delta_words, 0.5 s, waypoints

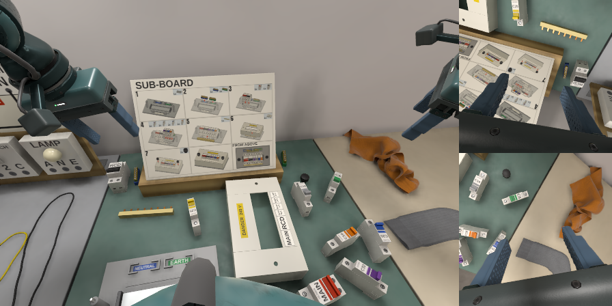R 368 228 342, 4 95 32, 60 -27 75, 71. L -220 239 313, 17 94 31, -98 19 -5, 71. Base. Head -7 43. Camera 541, 0 68 73, 100 0 0

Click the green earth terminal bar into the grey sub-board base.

R left 81 down 78 away 99 ccw 15 tipleft 3 L left 54 down 46 away 52 tipnear 7 ccw 43 tipright 9 B500500500 E500500
